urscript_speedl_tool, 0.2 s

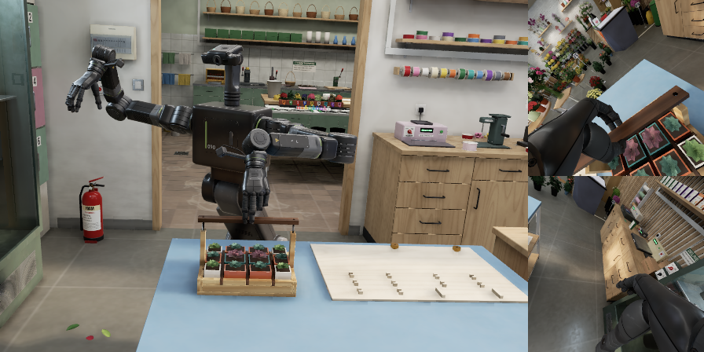R -656 247 1820, 0 100 0, -47 0 -88, 96, tips 15 -12 123, 21 106 124, 4 106 125, -13 107 122, -28 104 102. L -20 463 1287, 1 100 -1, -3 2 100, 22, tips 15 -28 124, 24 -66 125, 6 -65 125, -10 -42 57, -22 -42 51. Base. Camera 657, 1 26 97, 100 -5 0

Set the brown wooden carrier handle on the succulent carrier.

speedl(in_tool([0.000, 0.000, 0.000, 0.00, 0.00, 0.00]), a=5) # right
rq_move(0) # right
set_thumb([0.000, 0.000, 0.000]) # right
set_index([0.000, 0.000, 0.000]) # right
set_middle([0.000, 0.000, 0.000]) # right
set_ring([0.000, 0.000, 0.000]) # right
set_little([0.000, 0.000, 0.000]) # right
speedl(in_tool([-0.002, 0.001, 0.020, 0.00, 0.00, 0.00]), a=5) # left
rq_move(236) # left
set_thumb([0.000, 0.000, 0.000]) # left
set_index([0.000, 0.000, 0.000]) # left
set_middle([0.000, 0.000, 0.000]) # left
set_ring([0.000, 0.000, 0.000]) # left
set_little([0.000, 0.000, 0.000]) # left
set_base([0.000, 0.000, 0.00])
